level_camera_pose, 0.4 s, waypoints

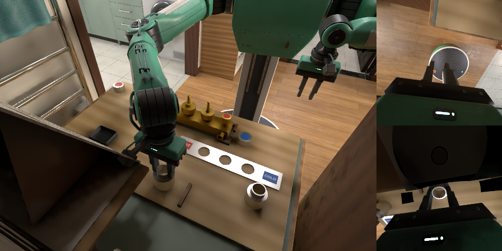R -59 482 330, 0 100 0, -90 0 43, 35. L 400 442 608, 0 100 0, -90 0 43, 26. Camera 560, 1 70 72, 100 -1 0
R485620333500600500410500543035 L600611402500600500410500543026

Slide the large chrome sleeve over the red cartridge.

R493602364500600499410500543026
